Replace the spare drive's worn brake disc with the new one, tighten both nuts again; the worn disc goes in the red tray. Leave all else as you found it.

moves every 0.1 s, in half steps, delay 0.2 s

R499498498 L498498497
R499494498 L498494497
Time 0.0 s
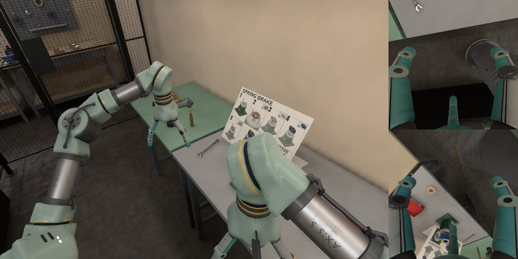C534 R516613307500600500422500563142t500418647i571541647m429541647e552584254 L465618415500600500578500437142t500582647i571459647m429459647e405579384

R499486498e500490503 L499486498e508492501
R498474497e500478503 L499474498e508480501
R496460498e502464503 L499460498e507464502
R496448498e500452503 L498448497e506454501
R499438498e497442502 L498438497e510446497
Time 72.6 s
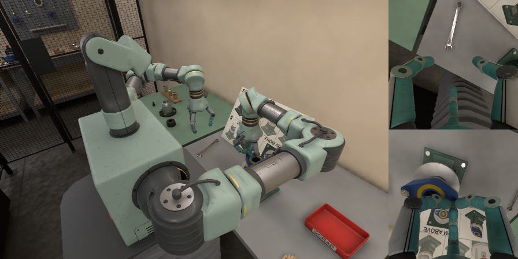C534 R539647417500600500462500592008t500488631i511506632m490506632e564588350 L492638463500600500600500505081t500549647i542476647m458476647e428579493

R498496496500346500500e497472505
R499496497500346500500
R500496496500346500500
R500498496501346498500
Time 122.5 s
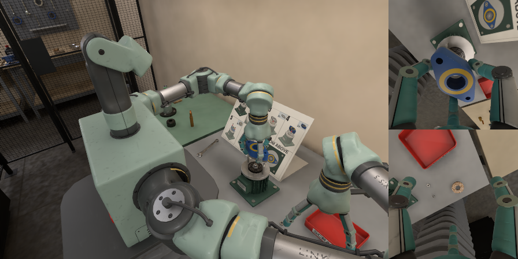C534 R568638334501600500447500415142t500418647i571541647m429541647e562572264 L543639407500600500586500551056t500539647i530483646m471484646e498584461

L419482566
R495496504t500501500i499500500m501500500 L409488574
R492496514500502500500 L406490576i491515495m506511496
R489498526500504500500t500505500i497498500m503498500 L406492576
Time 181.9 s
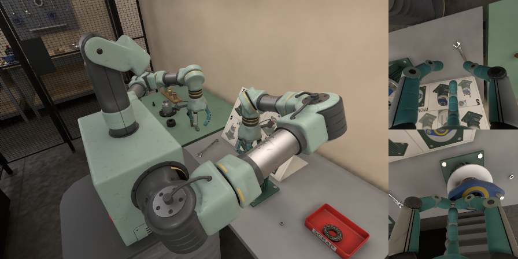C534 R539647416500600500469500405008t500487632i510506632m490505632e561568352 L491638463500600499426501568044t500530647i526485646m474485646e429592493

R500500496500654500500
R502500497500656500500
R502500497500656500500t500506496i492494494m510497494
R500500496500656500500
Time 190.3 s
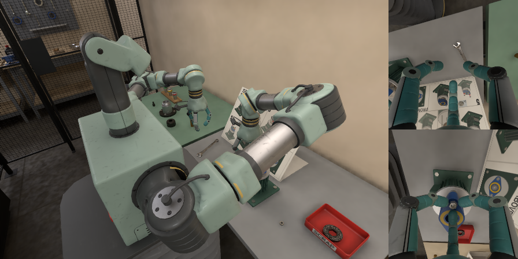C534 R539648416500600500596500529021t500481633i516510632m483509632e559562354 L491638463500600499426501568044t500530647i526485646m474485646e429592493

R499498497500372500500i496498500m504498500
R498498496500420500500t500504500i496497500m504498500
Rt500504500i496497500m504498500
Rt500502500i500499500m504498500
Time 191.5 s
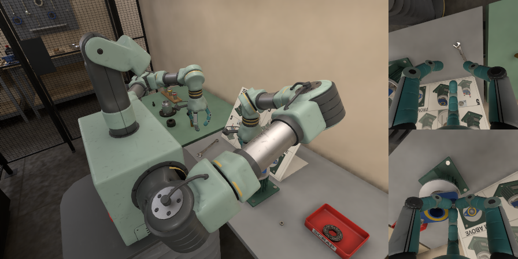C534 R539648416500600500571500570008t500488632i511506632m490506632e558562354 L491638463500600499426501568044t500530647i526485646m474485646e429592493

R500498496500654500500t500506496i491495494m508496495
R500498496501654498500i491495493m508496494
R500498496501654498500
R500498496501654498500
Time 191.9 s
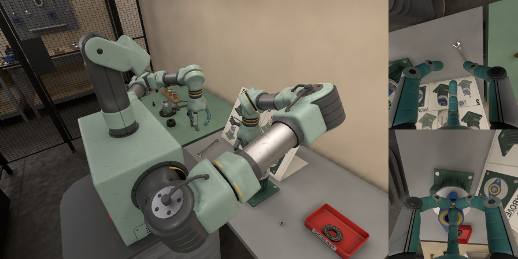C534 R539648416500600500599500490008t500488632i511506632m490505632e559563353 L491638463500600499426501568044t500530647i526485646m474485646e429592493

R500498496502654501500
R500498496502656501500
R500498496500656500500
R500498496500656500500
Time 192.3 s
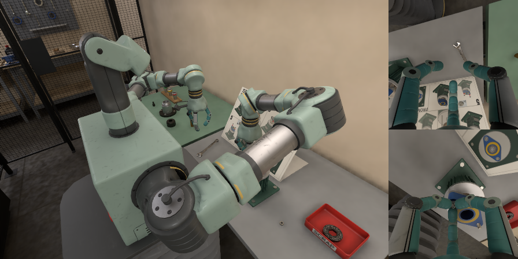C534 R539648416500600500555500416008t500488632i510506632m489505632e560565353 L491638463500600499426501568044t500530647i526485646m474485646e429592493

R500498496500654500500
R500498496500654500500
R500498496500654500500e507526497
R500498496500654500500i492494494m509497494
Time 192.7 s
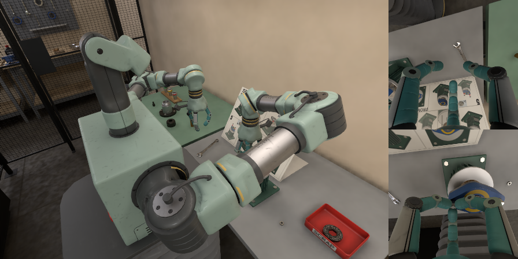C534 R539648416500600500480500402008t500488632i510506632m489505632e561567352 L491638463500600499426501568044t500530647i526485646m474485646e429592493

R500498496500654500500
R500498496500654500500
R500498496500656500500
R500498496500656500500
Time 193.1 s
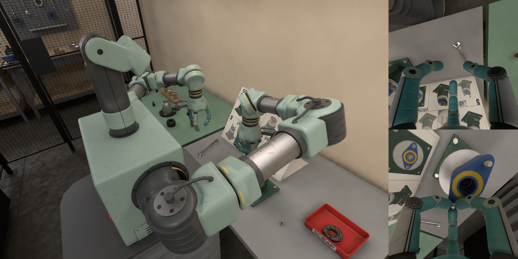C534 R539648416500600500407500464008t500488632i510506632m489505632e562572351 L491638463500600499426501568044t500530647i526485646m474485646e429592493

R500498496500654500500
R500498496500654500500
R500498496500638500500t500505497i494495496m507497495
R500498496500556500500t500502499i498498499m503499499
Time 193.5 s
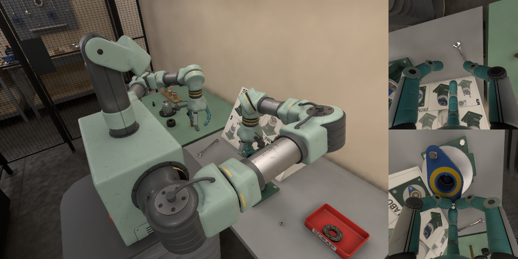C534 R539648416500600500408500540008t500488632i510507632m489505632e563575351 L491638463500600499426501568044t500530647i526485646m474485646e429592493

R500500496500460500500t500499500i501500500m499500500
R500500496500384500500t500497500i502501500m498501500
R498500496500354500500t500496500i503501500m497502500
R498498496500346500500t500495500i504502500m496502500
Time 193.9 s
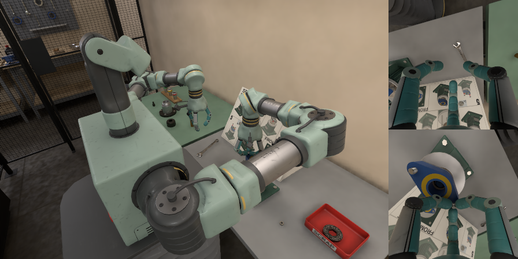C534 R539648416500600500421500561009t500488632i511507632m488506632e563577351 L491638463500600499426501568044t500530647i526485646m474485646e429592493

R498498496500346500500t500495500i505502500m496503500
R498498496500346500500i503501500m497503500
R498496496500346500500m499502500
R499496497500346500500
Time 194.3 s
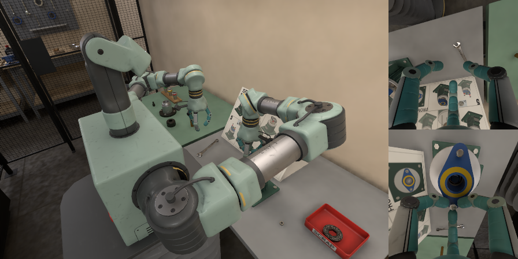C534 R539648416500600499405500468020t500482632i516510632m484509632e562572352 L491638463500600499426501568044t500530647i526485646m474485646e429592493

R499496497502346501500
R499498497502346501500t500500501
R499498497502346501500
R499498497500346500500
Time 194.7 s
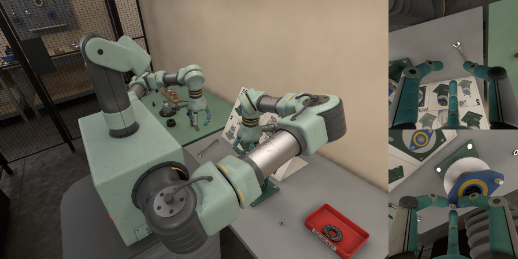C534 R539648416500600500455500411021t500481632i516509632m483510632e561569352 L491638463500600499426501568044t500530647i526485646m474485646e429592493

R499496497500346500500
R499496497500346500500
R499496497500344500500
R499496497500344500500
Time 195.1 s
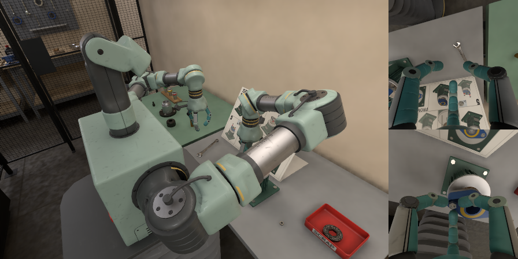C534 R539648416500600500551500414021t500481633i516509632m483510632e560566353 L491638463500600499426501568044t500530647i526485646m474485646e429592493

R499498497500344500500
R498498496500346500500
R498498496500346500500
R498498496500346500500
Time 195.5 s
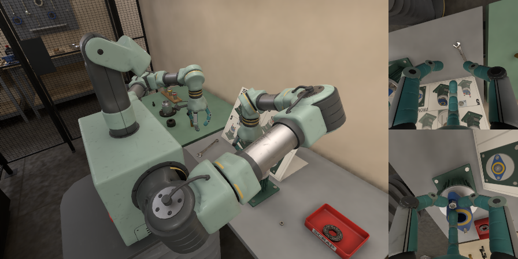C534 R539648416500600500599500486021t500481633i516509632m483510632e559563354 L491638463500600499426501568044t500530647i526485646m474485646e429592493

R499498497500346500500t500504500i497498501m503498501
R499498497500346500500t500505500i496498501m504498501
R499496497500354500500t500505500i496498500m504498500
R500498496500396500500t500504500i495497500m505497500
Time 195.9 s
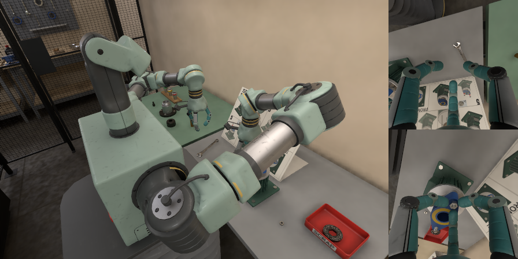C534 R539648416500600500573500568017t500484633i514508633m485509633e558562354 L491638463500600499426501568044t500530647i526485646m474485646e429592493

R500498496500442500500t500504500i499499500m505497500
Rt500499500
Rt500501499i497498498m502499498
Rt500504497i493495495m505497495
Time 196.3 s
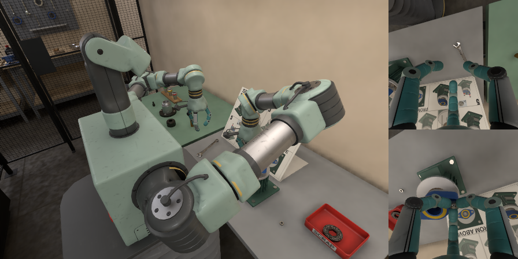C534 R539648416500600500536500593010t500488633i512507634m489506634e558561354 L491638463500600499426501568044t500530647i526485646m474485646e429592493

R498498496t500506496i491495494m506496494
hold
R498496496500508500500
R498498496500544500500m506497496
R498498496500586500500
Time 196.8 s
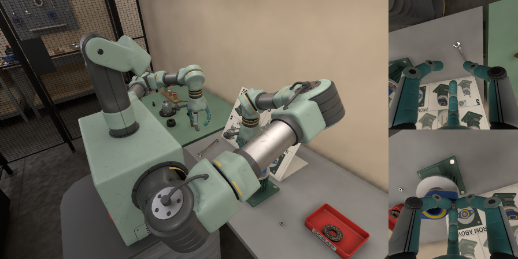C534 R539648416500600500535500594008t500488632i511507633m490505632e558561354 L491638463500600499426501568044t500530647i526485646m474485646e429592493

R498498496500618500500i493495495
R499498497502632501500
R499498497502634501500t500505497i492494494m507497495
R499498497503636499500t500506496i491494493m508496494
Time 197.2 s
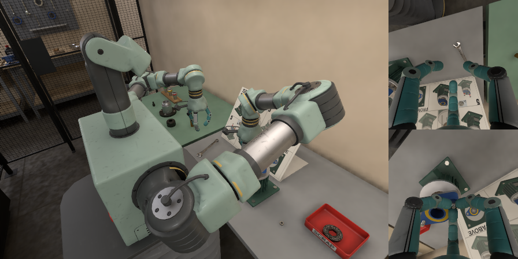C534 R539648416500600500567500574008t500488632i511507633m490505632e558562354 L491638463500600499426501568044t500530647i526485646m474485646e429592493

R499496497500634500500i490494493m509496494
R500496496500636500500
R500496496500636500500
R500498496501636498500
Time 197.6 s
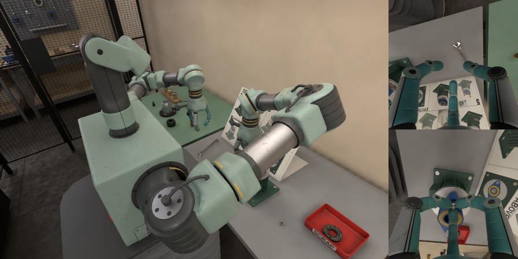C534 R539648416500600500600500496008t500488632i511507632m490505632e559563353 L491638463500600499426501568044t500530647i526485646m474485646e429592493

R500498496501634498500
R500498496500634500500
R500498496500636500500
R500498496500636500500
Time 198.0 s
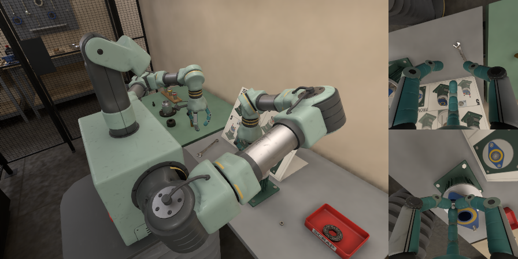C534 R539648416500600500569500427008t500488632i510507632m490505632e560565353 L491638463500600499426501568044t500530647i526485646m474485646e429592493

R500498496500636500500
R500496496500634500500
R500498496502636501500
R500498496501636498500
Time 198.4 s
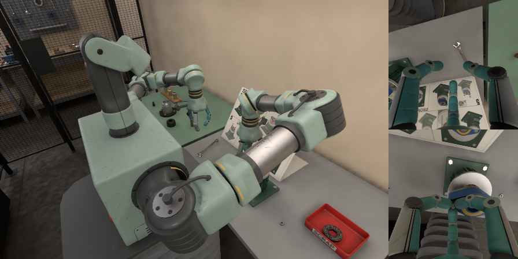C534 R539648416500600500498500400008t500488632i510507632m490505632e561567353 L491638463500600499426501568044t500530647i526485646m474485646e429592493

R500498496501636498500
R500498496500634500500
R500498496500636500500
R500498496500636500500
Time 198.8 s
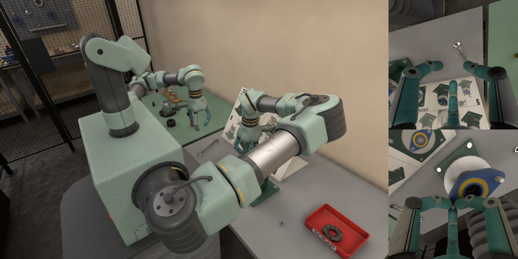C534 R539648416500600500428500431008t500488632i510507632m489505632e561570352 L491638463500600499426501568044t500530647i526485646m474485646e429592493

R500498496500636500500
R500498496500628500500e505532499
R500498496500592500500
R500498496500550500500
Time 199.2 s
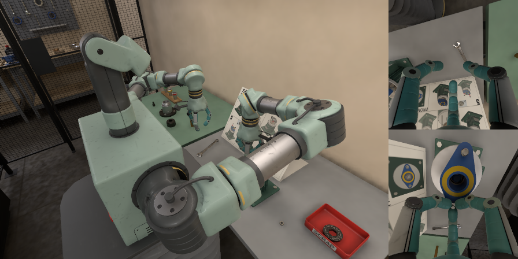C534 R539648416500600500400500501008t500488632i510507632m489505632e562573351 L491638463500600499426501568044t500530647i526485646m474485646e429592493

hold
hold
hold
Rt500505497i494495495m507498496
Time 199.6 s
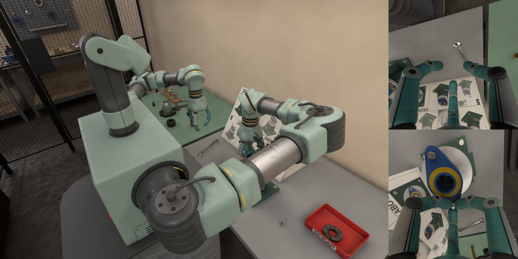C534 R539648416500600500405500532007t500488632i510507632m489505632e563575351 L491638463500600499426501568044t500530647i526485646m474485646e429592493

Rt500502499i498498499m503499499
Rt500499500i501500500m499500500
Rt500497500i502501500m498501500
Rt500496500i503502500m497502500
hold
Rt500498500i502501500m498501500
hold
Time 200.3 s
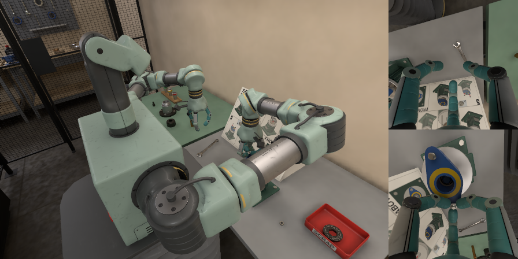C534 R539648416500600500405500532014t500485632i512509633m487507633e563575351 L491638463500600499426501568044t500530647i526485646m474485646e429592493

R498494496t500496500i504502500m497502500
R498484496t500494501i505502500m495503500
R499470495500498500500t500496501i504501500m497502500
R504450486500486500500t500496500i504501500m496503500
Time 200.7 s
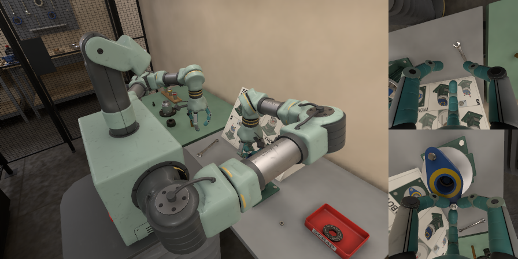C534 R539648416500600500405500532019t500483632i515510632m485508633e563575351 L491638463500600499426501568044t500530647i526485646m474485646e429592493

R508438470500468500500i503501500
R521448441500432500500t500498500
R531468413500400500500
R537486394500376500500
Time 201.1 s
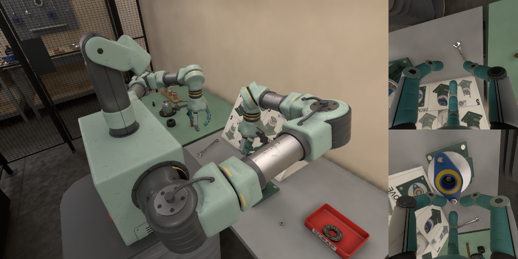C534 R541639413500600500401500516029t500478632i519511633m480511633e564568347 L491638463500600499426501568044t500530647i526485646m474485646e429592493

R540494386500368500500t500499500
R540496386500366500500
R539498388500366500500
R538500390498366499500
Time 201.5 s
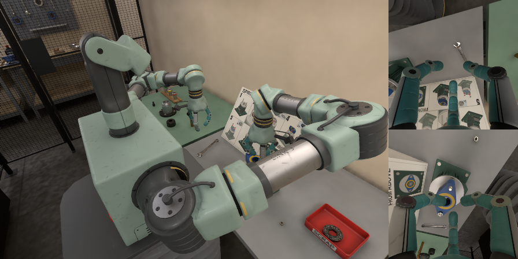C534 R547638395501600500416501447030t500477632i520511633m480512633e569563329 L491638463500600499426501568044t500530647i526485646m474485646e429592493

R538504393498366499500
R533514401497364501500
R530526411499364502500i501500500
R525546427499364502500
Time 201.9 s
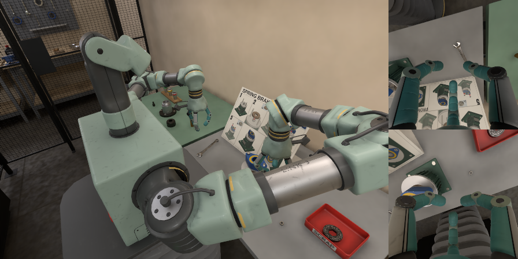C534 R553638379501600500468501405030t500476632i520511633m480512633e571561316 L491638463500600499426501568044t500530647i526485646m474485646e429592493

R521562441500366500500
R514582457498366499500
R510596471501366498500t500499500i500501500m499500500e508536502
R505608480500366500500
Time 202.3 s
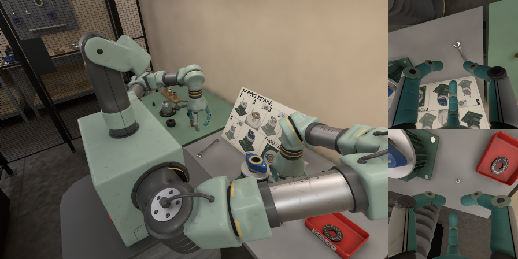C534 R558648367500600500552500415031t500476632i521511633m480512633e572563303 L491638463500600499426501568044t500530647i526485646m474485646e429592493

R505612484500368500500
R504614486500388500500e511568521
R502610489501414498500e511578513
R501590491501450498500e507572511
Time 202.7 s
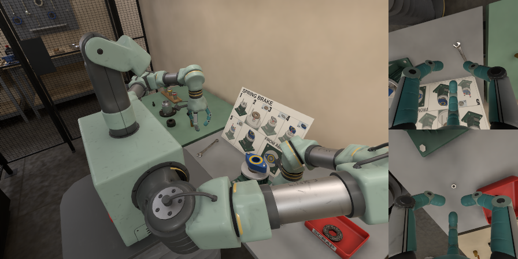C534 R559667364500600500596500473032t500476632i521512633m479512633e573571306 L491638463500600499426501568044t500530647i526485646m474485646e429592493

R499562495501476498500e504552509
R499532497
hold
R498502499500500500500
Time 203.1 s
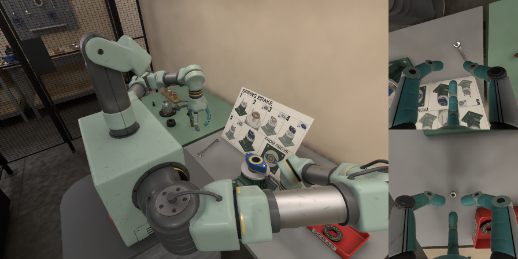C534 R559680363500600500600500495032t500476632i521512633m479512633e574581307 L491638463500600499426500568044t500530647i526485646m474485646e429592493

hold
hold
hold
hold
hold
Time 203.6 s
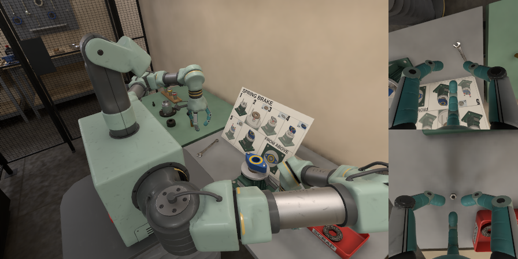C534 R559681363500600500600500495032t500476632i521512633m479512633e574581307 L491638463500600499426501568044t500530647i526485646m474485646e429592493

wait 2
R498510499500496500500t500501500i500499500m501500500
R498522499500494500500
R498534499500492500500
R499536497e500536504
R499528497e499538497
R499518497e499536495
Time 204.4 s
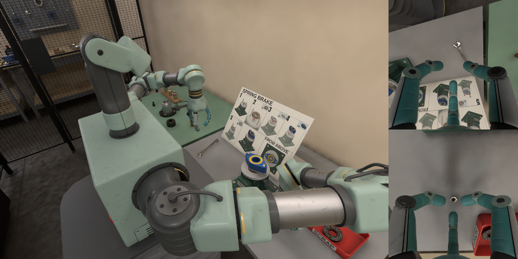C534 R559684364500600500600500498031t500476632i521512633m480512633e574584308 L491638463500600499426501568044t500530647i526485646m474485646e429592493

R499508497
hold
hold
Rt500504500i496498500m504498500
